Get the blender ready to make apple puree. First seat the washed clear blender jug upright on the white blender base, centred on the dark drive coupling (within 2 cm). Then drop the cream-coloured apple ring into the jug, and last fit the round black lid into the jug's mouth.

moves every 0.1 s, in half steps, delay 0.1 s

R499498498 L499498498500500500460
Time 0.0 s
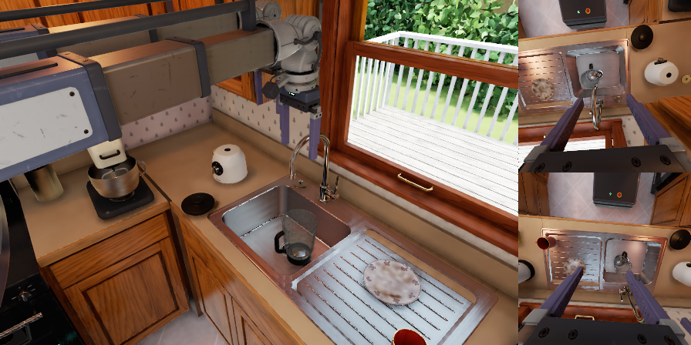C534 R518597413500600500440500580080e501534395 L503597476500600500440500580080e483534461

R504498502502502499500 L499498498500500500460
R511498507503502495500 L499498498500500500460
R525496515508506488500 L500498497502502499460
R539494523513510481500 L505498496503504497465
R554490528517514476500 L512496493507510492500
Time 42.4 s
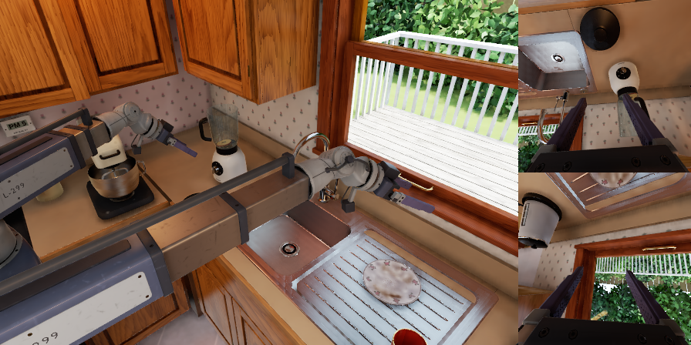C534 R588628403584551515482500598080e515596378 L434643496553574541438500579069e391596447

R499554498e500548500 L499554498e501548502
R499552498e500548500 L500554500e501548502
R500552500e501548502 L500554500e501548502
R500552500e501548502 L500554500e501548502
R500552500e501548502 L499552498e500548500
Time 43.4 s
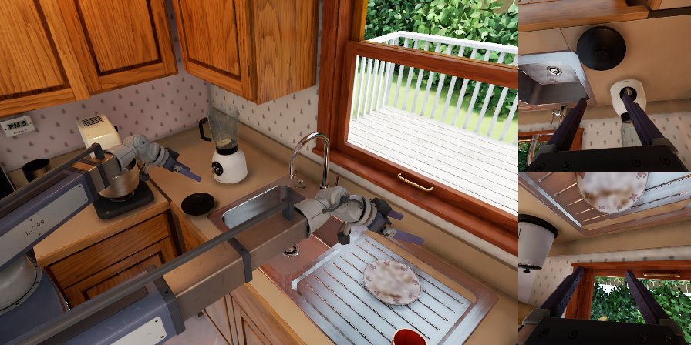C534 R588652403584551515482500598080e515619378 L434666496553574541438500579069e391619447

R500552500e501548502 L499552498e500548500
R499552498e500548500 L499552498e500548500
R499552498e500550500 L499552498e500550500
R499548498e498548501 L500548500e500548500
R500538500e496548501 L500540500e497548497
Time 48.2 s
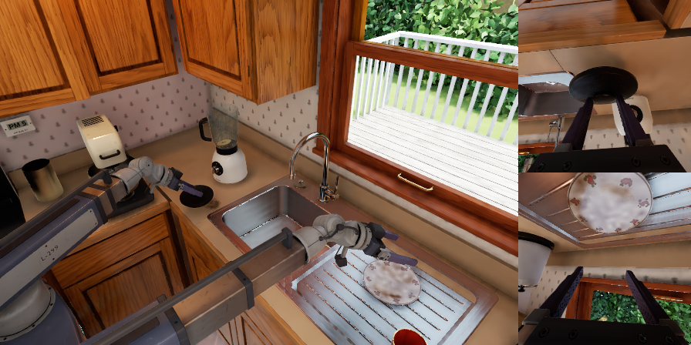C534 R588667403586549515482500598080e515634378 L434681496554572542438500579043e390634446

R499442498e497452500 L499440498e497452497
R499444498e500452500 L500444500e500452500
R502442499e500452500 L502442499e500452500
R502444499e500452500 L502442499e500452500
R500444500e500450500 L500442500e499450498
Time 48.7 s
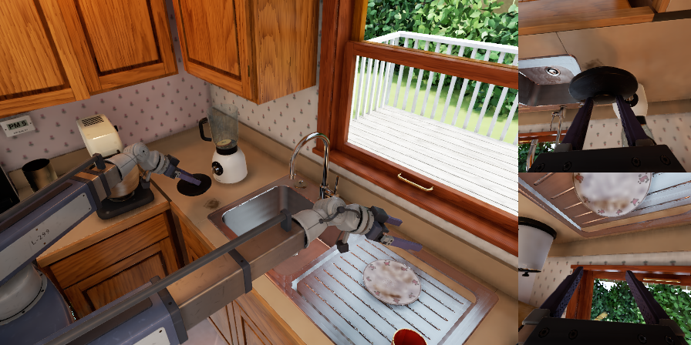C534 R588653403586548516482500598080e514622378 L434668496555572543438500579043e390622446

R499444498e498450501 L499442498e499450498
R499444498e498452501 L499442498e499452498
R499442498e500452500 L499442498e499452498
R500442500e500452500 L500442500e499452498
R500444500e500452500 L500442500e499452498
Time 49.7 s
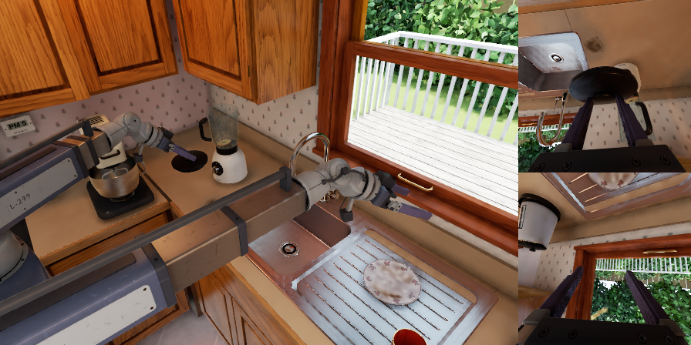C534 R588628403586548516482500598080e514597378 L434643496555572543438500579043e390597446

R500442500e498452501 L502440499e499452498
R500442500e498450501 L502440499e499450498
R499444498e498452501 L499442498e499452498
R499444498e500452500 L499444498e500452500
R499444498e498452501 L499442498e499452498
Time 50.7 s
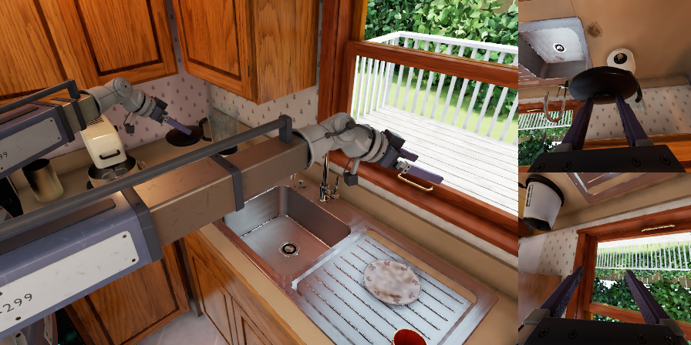C534 R588604403586549516482500598080e515572378 L434619496554573542438500579043e391572447

R499484498e500486500 L500484500e501486502
hold
hold
hold
L505498506500502500500
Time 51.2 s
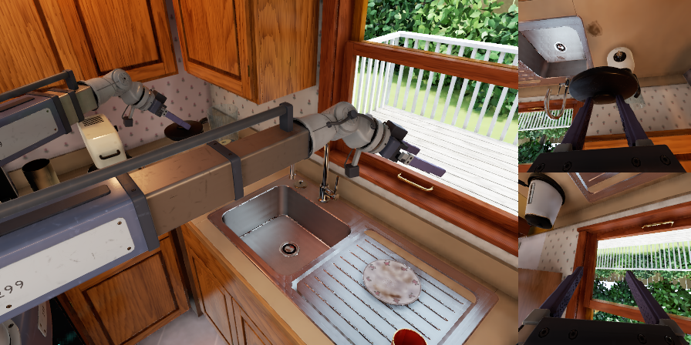C534 R588602403585550515482500598080e515570378 L434616496554573542438500579043e391570447

L511496520
L520496540502506499500
L528496560502506499500
L537496578502506499500
L543496591
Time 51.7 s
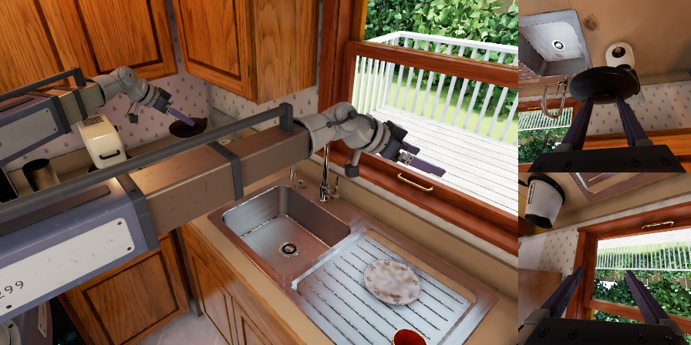C534 R588601403585550515482500598080e515570378 L439616505556573541441500581043e395570459

L542498597500500500500
L541498598500496500500
R500498497 L544498598500494500500
L545498597500494500500
L545498584500496500500
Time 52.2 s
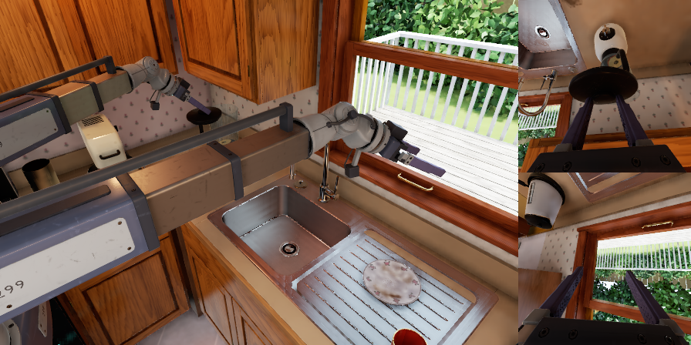C534 R588602403585550515482500598080e515570378 L448616527555573541440500580043e404570478

L544498573500496500500
L536498554
L529496539
L521496526
L517496517
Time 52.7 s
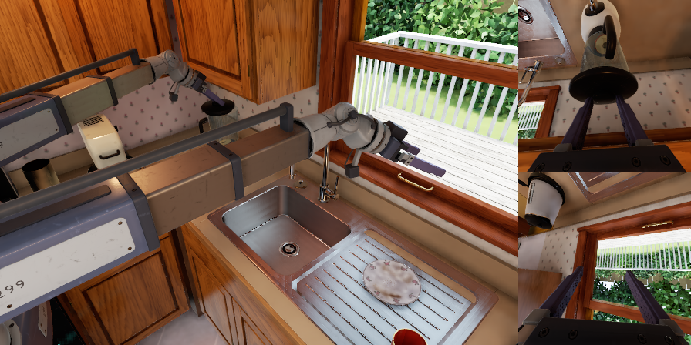C534 R588602403585550515482500598080e515570378 L459616545554573542438500579043e415570496

L510496510
hold
hold
hold
hold
hold
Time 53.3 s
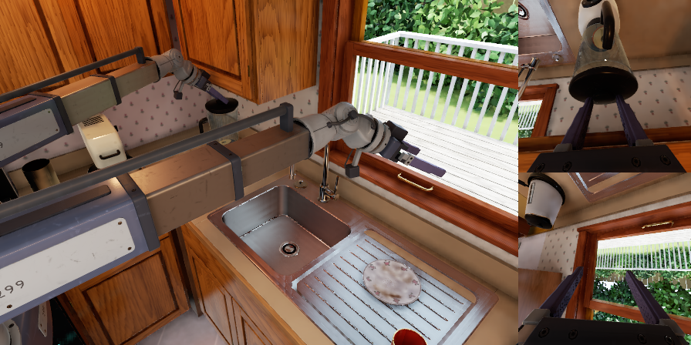C534 R588602403585550515482500598080e515570378 L461616547554573542438500579043e416570498

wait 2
R499500498 L497500497
R499508498e501510502 L497508497e499510498
R499514498e501516502 L499514498e499516498
R499512498e501514502 Le500514500
Re501506502
L499500498
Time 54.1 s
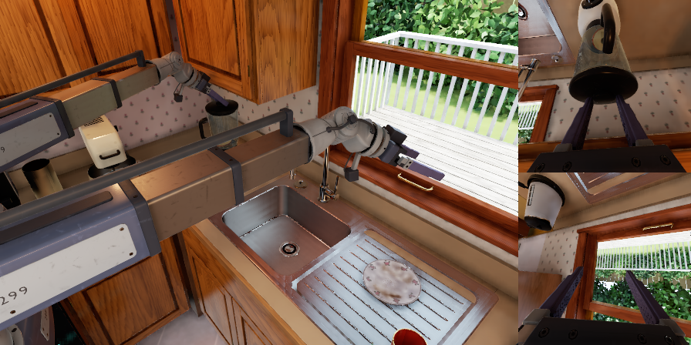C534 R588604403585550515482500598080e515573378 L461618547554573542438500579043e416573498

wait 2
R500500497 L499502498
R500510497e500512500 L499510498e502512499
R500520500e500524500 L499522498e502524499
R501524502e500526503 L500528500e503526500
R501518504e500518503 L500524500e504518502
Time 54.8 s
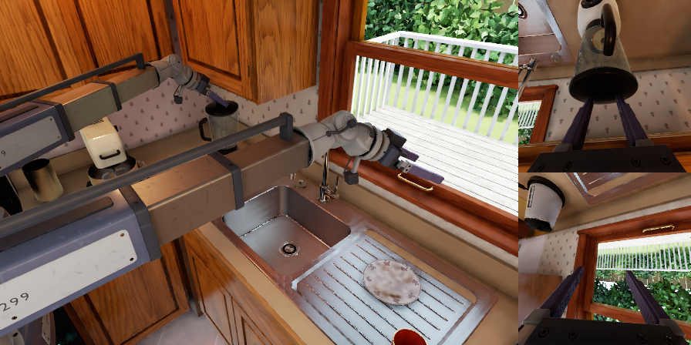C534 R588607402585550516482500598080e515576378 L460620547555571544438500578043e416576497

hold
hold
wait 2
R503496503 L500510500
R503490503e500488500 L500502500e507488505
R500486503e500486500 L500498500e507486505
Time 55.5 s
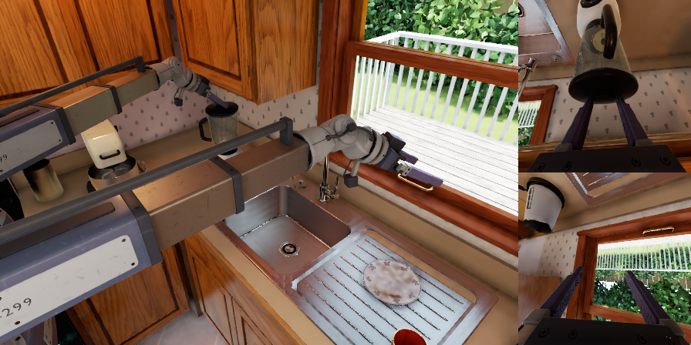C534 R588607403585550515482500598080e515576378 L460620547555571543438500578043e416576497

R498490501
hold
hold
L500498497500500500524
hold
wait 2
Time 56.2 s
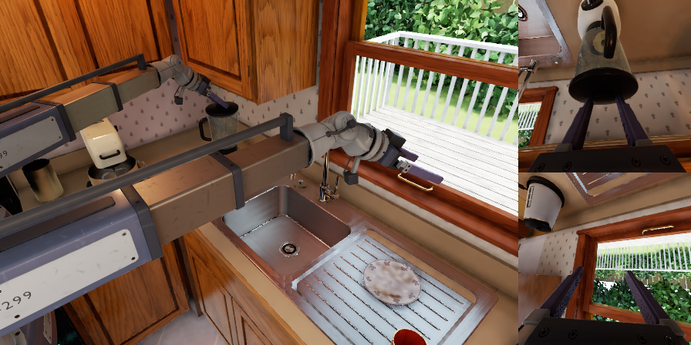C534 R588606403585550515482500598080e515575378 L461620547554573542438500579046e416575497

hold
hold
L500498500
L501494502502500499500
L501488502505500496500
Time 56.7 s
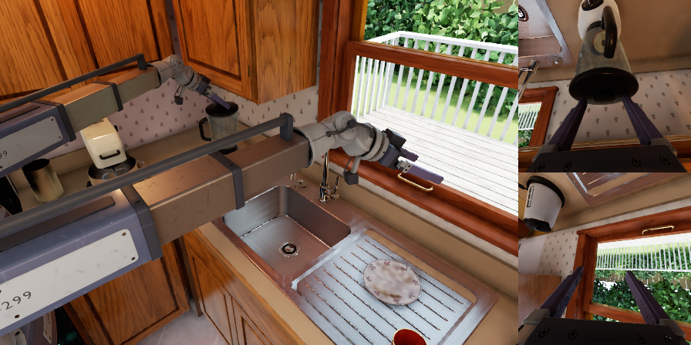C534 R588606403585550515482500598080e515575378 L461620547554573542438500579067e416575497

L493484495505500493500
L478486482505500493500
L457490466
L438494449
L424496438
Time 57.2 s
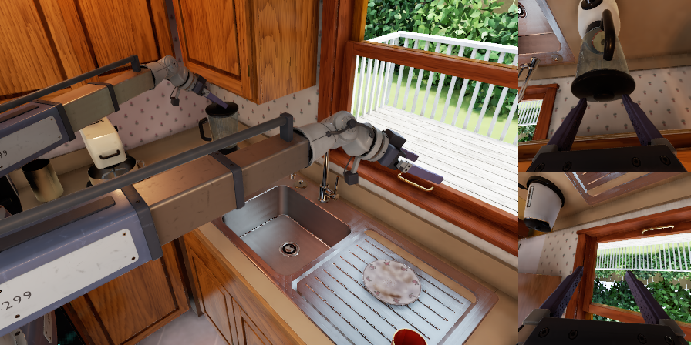C534 R588606403585550515482500598080e515575378 L455618543557569545438500579067e408575490

L413498431
L413498431
L421498438
L441498453
L458500467
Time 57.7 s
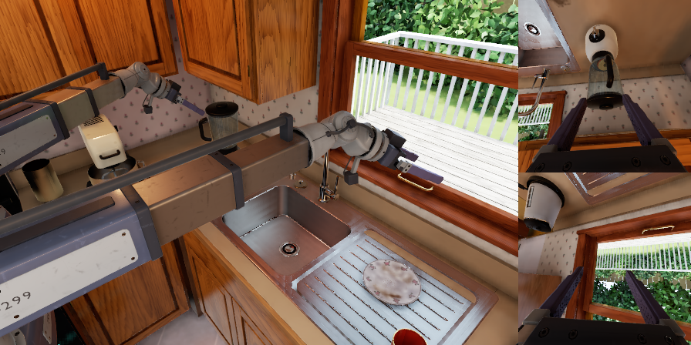C534 R588606403585550515482500598080e515575378 L436618527557569545438500579067e391575475

L481500482
L492498493
L499498498
hold
hold
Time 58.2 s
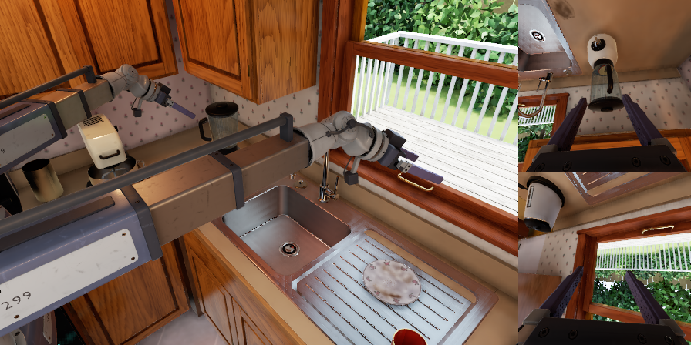C534 R588606403585550515482500598080e515575378 L432618524557569545438500579067e389575472

hold
hold
hold
hold
hold
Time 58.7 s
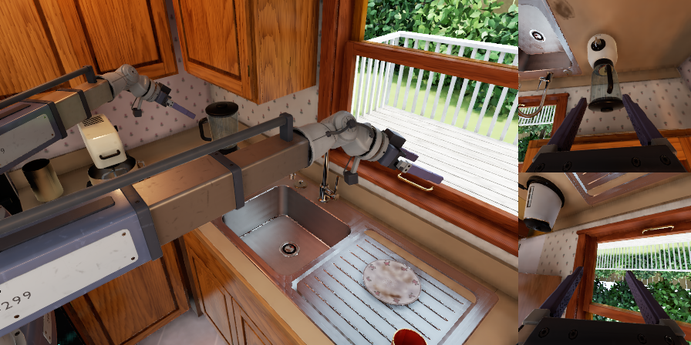C534 R588606403585550515482500598080e515575378 L432618524557569545438500579067e389575473

hold
hold
hold
hold
hold
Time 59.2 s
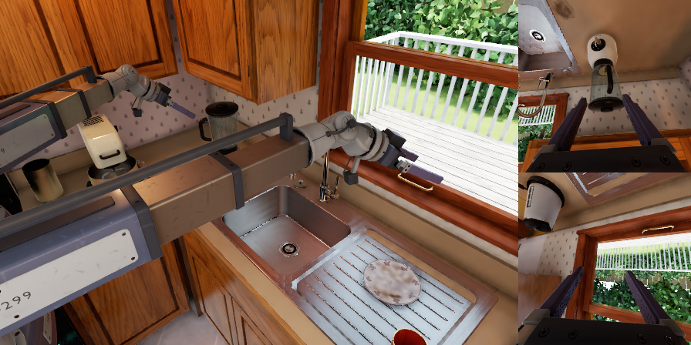C534 R588606403585550515482500598080e515575378 L432618524557569545438500579067e389575473

done
